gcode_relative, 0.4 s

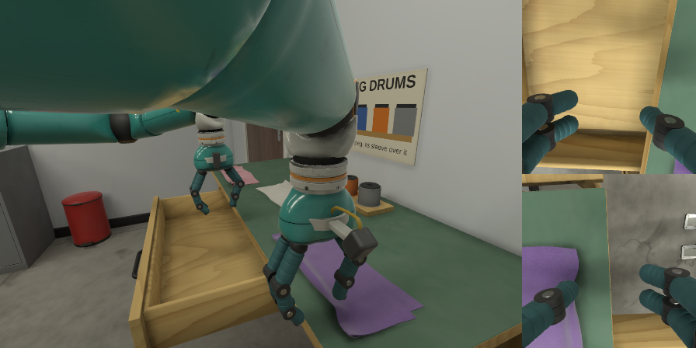R 588 -140 925, 1 -1 -100, -100 0 -1, 49, tips 0 -34 145, 12 32 147, -12 33 147. L 527 200 928, 1 0 -100, 100 1 1, 50, tips 0 34 145, 12 -33 146, -12 -33 146. Base. Camera 449 -355 1160, 31 91 -28, 94 -33 -5

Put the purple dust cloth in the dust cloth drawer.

T1 G91 G1 X19.3 Y1.8 Z-2.0 A0.1 B-0.3 C0.2 S49.5
T2 G91 G1 X51.6 Y-45.8 Z-3.4 A0.3 B-0.4 C0.0 S50.2
